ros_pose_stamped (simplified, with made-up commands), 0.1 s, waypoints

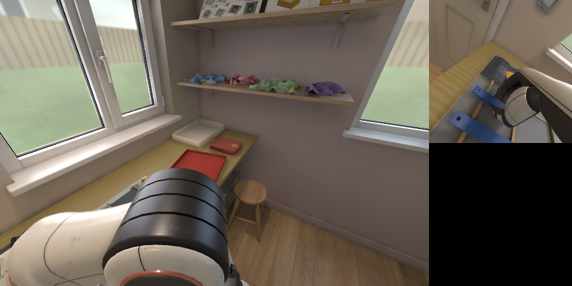R 468 394 844, -4 5 -100, 96 28 -2, 20, tips 21 47 175, 33 88 177, 9 88 177, -14 60 79, -31 60 72. Base. Camera 7 96 1452, 64 -59 -49, -68 -73 0
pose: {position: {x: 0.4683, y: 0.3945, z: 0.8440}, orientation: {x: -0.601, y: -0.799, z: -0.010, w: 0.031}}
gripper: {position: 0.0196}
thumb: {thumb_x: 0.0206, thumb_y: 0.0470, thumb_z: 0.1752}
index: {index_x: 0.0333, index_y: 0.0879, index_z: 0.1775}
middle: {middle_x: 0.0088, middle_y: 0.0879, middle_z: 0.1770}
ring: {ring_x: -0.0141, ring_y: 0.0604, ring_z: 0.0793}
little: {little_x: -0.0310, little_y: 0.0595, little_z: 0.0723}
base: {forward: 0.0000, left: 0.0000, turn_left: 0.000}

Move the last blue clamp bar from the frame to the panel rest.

pose: {position: {x: 0.4678, y: 0.3942, z: 0.8436}, orientation: {x: -0.601, y: -0.799, z: -0.010, w: 0.031}}
gripper: {position: 0.0055}
thumb: {thumb_x: 0.0223, thumb_y: 0.0639, thumb_z: 0.1701}
index: {index_x: 0.0322, index_y: 0.0797, index_z: 0.1752}
middle: {middle_x: 0.0088, middle_y: 0.0795, middle_z: 0.1738}
ring: {ring_x: -0.0143, ring_y: 0.0608, ring_z: 0.0789}
little: {little_x: -0.0304, little_y: 0.0595, little_z: 0.0723}
base: {forward: 0.0004, left: -0.0005, turn_left: 0.000}
